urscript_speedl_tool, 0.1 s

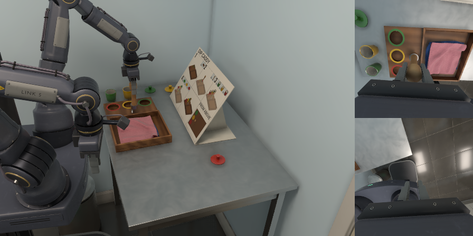R -210 629 692, 0 100 0, 9 0 -100, 22. L -183 752 1334, 1 100 0, 27 -1 -96, 34. Base. Camera 900, 1 56 83, 100 -2 0

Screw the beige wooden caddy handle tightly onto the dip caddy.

speedl(in_tool([0.000, 0.000, 0.000, 0.00, 0.00, 0.00]), a=5) # right
rq_move(204) # right
speedl(in_tool([-0.020, -0.002, 0.001, 0.00, 0.00, 0.00]), a=5) # left
rq_move(198) # left
set_base([0.000, 0.000, 0.00])
